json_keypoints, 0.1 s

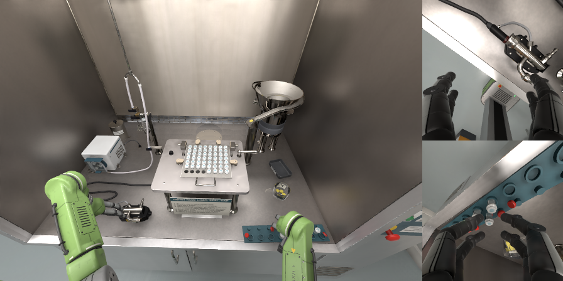R 412 -321 73, 34 -25 -90, 60 80 0, 29, tips 18 -23 147, 18 22 147, -18 22 147, -18 -22 146. L 407 434 143, 0 0 -100, 57 -82 0, 126, tips 18 74 147, 18 -74 147, -18 -74 147, -18 74 147. Base. Head 0 41. Camera 116 1 830, 75 0 -66, 0 -100 0
{"right": {"points": [370.5, -290.9, 181.2, 397.4, -340.5, 72.5, 426.4, -301.3, 72.7], "thumb": [18.0, -22.8, 147.0], "index": [18.4, 22.1, 146.6], "middle": [-18.4, 22.4, 146.6], "ring": [-18.4, -22.4, 146.5]}, "left": {"points": [406.5, 433.6, 263.1, 448.4, 373.6, 143.2, 364.8, 493.4, 143.1], "thumb": [18.4, 74.0, 146.6], "index": [18.4, -74.1, 146.5], "middle": [-18.4, -74.1, 146.5], "ring": [-18.4, 74.1, 146.5]}, "base": [0.0, 0.0, 0.000], "head": [0.000, 0.714]}

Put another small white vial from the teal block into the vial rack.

{"right": {"points": [370.5, -291.4, 172.7, 397.4, -341.0, 64.1, 426.3, -302.0, 64.3], "thumb": [18.0, -22.9, 147.0], "index": [18.4, 21.4, 146.6], "middle": [-18.4, 22.2, 146.2], "ring": [-18.4, -22.4, 146.4]}, "base": [-0.1, 0.0, 0.000]}
